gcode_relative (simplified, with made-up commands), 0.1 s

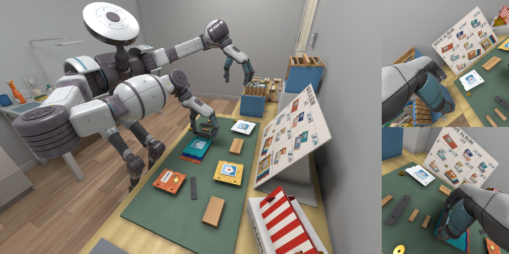R 674 1 70, -1 -3 -100, 98 17 -1, 69, tips 21 13 153, 30 100 154, 6 104 154. L 700 277 230, 1 1 -100, -100 -4 -1, 77, tips 21 -9 153, 30 -106 154, 6 -106 155. Camera 1048 -542 506, -54 65 -53, 80 60 -7

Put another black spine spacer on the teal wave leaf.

T1 G91 G1 X0.0 Y0.0 Z0.0 A0.0 B0.0 C0.0 S53.8
T2 G91 G1 X0.0 Y0.0 Z0.0 A0.0 B0.0 C0.0 S77.0
